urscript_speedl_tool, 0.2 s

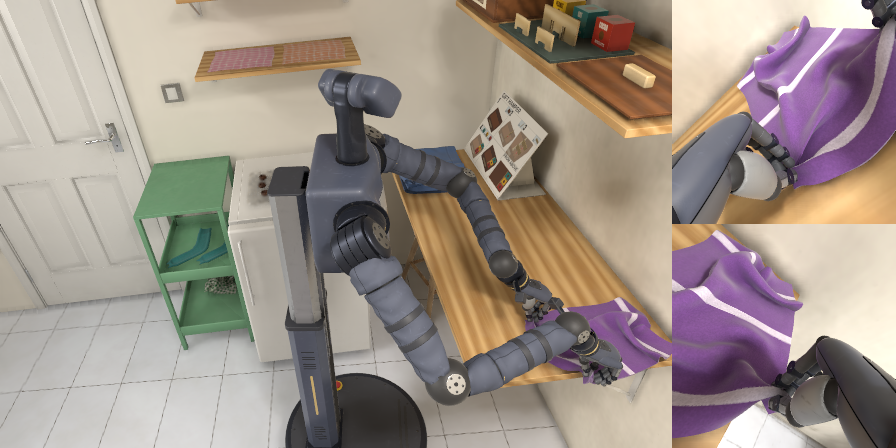R 559 1065 776, -1 100 0, 99 1 13, 2, tips 16 34 125, 22 51 126, 4 51 126, -12 47 122, -28 49 109. L 484 1084 978, 1 100 0, -100 1 -1, 0, tips 15 -38 125, 19 -54 126, 4 -52 123, -13 -48 122, -27 -50 110. Base. Camera 1103, -4 59 81, 100 7 0

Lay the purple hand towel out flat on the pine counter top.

speedl(in_tool([0.000, 0.000, 0.000, 0.00, 0.00, 0.00]), a=5) # right
rq_move(255) # right
set_thumb([0.000, 0.000, 0.000]) # right
set_index([0.000, 0.000, 0.000]) # right
set_middle([0.000, 0.000, 0.000]) # right
set_ring([0.000, 0.000, 0.000]) # right
set_little([0.000, 0.000, 0.000]) # right
speedl(in_tool([0.000, 0.000, 0.000, 0.00, 0.00, 0.00]), a=5) # left
rq_move(255) # left
set_thumb([0.000, 0.000, 0.000]) # left
set_index([0.000, 0.000, 0.000]) # left
set_middle([0.000, 0.000, 0.000]) # left
set_ring([0.000, 0.000, 0.000]) # left
set_little([0.000, 0.000, 0.000]) # left
set_base([0.000, 0.000, 0.00])
